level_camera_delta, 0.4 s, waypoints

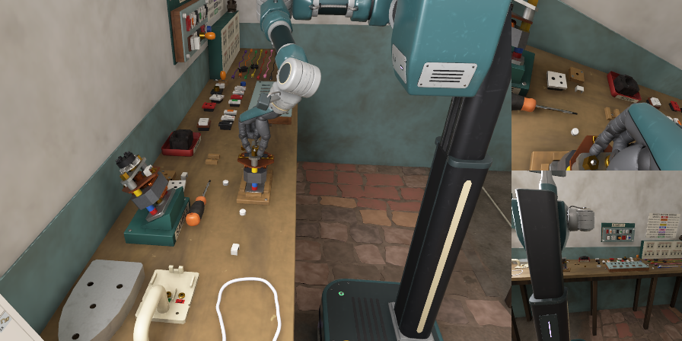R -4 440 843, 0 100 0, -81 0 59, 7, tips 13 31 124, 16 62 125, 6 44 68, -10 40 60, -22 40 54. Base. Camera 1375, 0 51 86, 100 0 0

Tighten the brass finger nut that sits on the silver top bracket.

R501500501500396500503t500499500i500502500m500500502r500500502l500500502 B500500500
